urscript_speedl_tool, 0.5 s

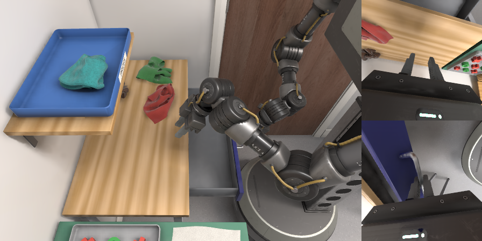R 237 874 590, -53 85 2, 85 53 -1, 10. L -22 647 467, -53 85 0, -1 -1 -100, 35. Base. Camera 1557, -2 79 61, 100 2 0

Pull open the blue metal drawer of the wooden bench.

speedl(in_tool([-0.001, 0.040, -0.025, -0.09, 0.00, 0.00]), a=5) # right
rq_move(255) # right
speedl(in_tool([0.000, 0.000, 0.000, 0.00, 0.00, 0.00]), a=5) # left
rq_move(173) # left
set_base([0.000, 0.000, 0.000])
